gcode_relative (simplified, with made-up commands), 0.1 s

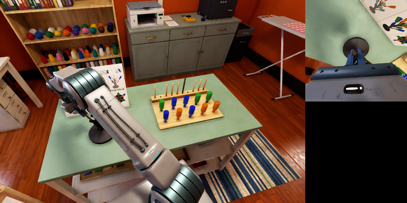R 640 199 143, -8 -19 -98, 51 -85 13, 9. Base. Head -28 46. Camera -22 112 789, 62 -33 -71, -47 -88 0

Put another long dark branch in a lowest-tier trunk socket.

G91 G1 X0.0 Y1.1 Z-0.6 A-0.4 B0.1 C0.0 S24.2
